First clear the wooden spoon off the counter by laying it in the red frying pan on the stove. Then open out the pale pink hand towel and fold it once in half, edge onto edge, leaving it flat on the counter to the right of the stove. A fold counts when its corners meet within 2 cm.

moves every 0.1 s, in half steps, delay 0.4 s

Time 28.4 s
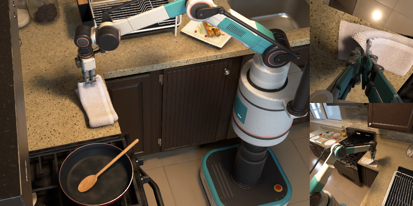C548 R432854601500600500540500408010e547756607

R503392448499516502500
R503392450499518502500
R503390450497518503500
R503390450497516505500
R504390451499514511500
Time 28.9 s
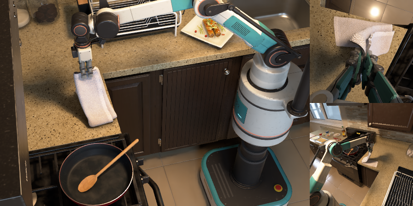C548 R432825586498600500527501404009e554748602

R504388451496512518500
R504388453496510524500
R502388454496508530500
R503388456496508530500
R503388456496508530500
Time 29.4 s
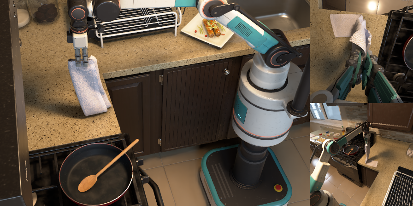C548 R432799574493600500514501401009e556746598

R501392458497508530500
R502400462497508528500
R503422470497506521500
R501446481498504515500
R500472494
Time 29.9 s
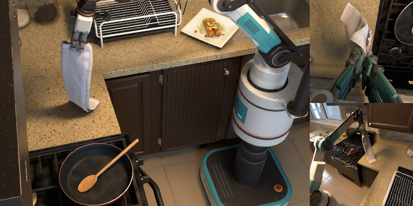C548 R433768561468595498508500400009e566737594

R501490502499502504500
R501496504
hold
hold
hold
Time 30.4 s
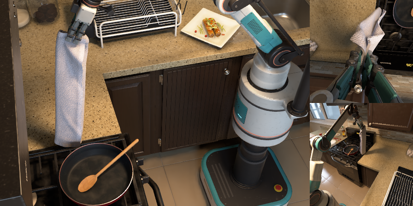C548 R433754554455589498504500400009e570735591

R503498505
R502498508
hold
hold
hold
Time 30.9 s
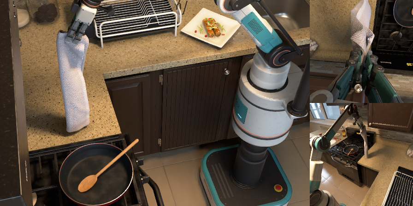C548 R433754554455589498504500400009e570734591

hold
hold
hold
hold
hold
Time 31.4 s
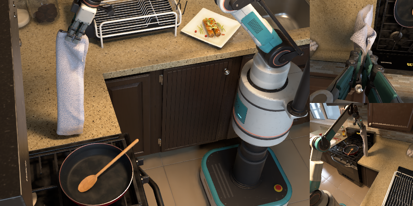C548 R433754555455589498504500400009e570734592

hold
hold
hold
hold
hold
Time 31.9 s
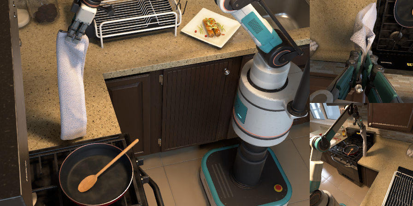C548 R433754555455589498504500400009e571734592

hold
hold
hold
hold
hold
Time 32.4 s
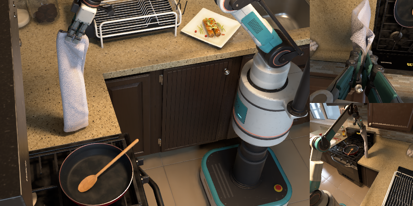C548 R433754555455589498504500400009e570734592

hold
hold
hold
hold
hold
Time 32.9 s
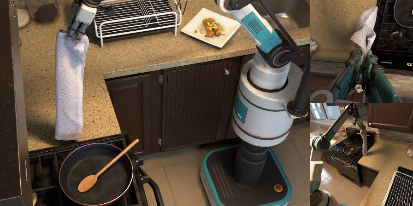C548 R433754555455589498504500400009e571734592

hold
hold
hold
hold
hold
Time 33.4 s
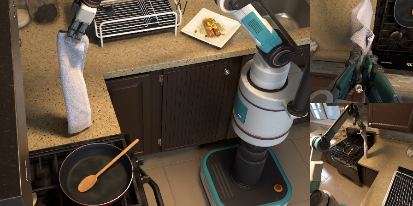C548 R433754555455589498504500400009e571734592

hold
hold
R503512520499502496500
R502526539500502492500
R501532549499502488500
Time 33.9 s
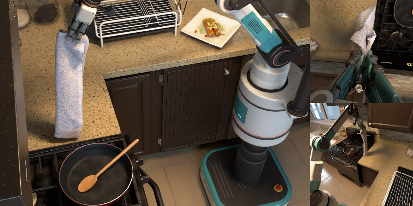C548 R433754555455589498504500400009e571734592

R500536554501502487500
R496542555501502487500
R495550559499502490500
R491562567499502490500
R489572575499502490500
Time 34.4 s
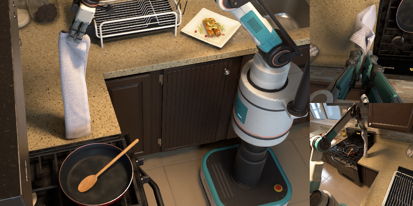C548 R432760563461592498503500400009e570734594

R486578580501500489500
R485578578501500489500
R485578578499502490500
R487578578501502489500
R487576578501502489500
